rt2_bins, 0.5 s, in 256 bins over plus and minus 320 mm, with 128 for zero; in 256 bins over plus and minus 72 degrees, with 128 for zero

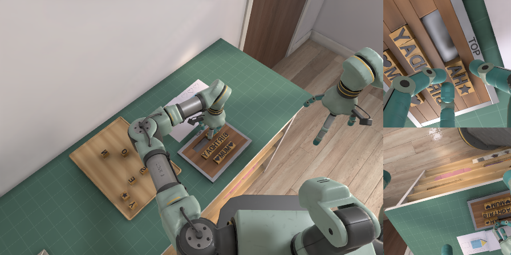R 423 -181 306, 0 0 -100, 0 100 0, 142, tips 0 -82 147, 71 41 147, -71 41 147. L 527 157 67, -4 3 -100, 61 79 0, 25, tips 0 40 146, 10 -4 146, -10 -5 146. Base. Camera -81 235 1046, 54 0 -84, 1 -100 1

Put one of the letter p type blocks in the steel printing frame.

0 128 128 128 128 128 128 0 128 128 128 128 128 128 128 128 128 118 176 129 128 126 191 210 128 128 128 128 128 128 128 128 128 128 128 128
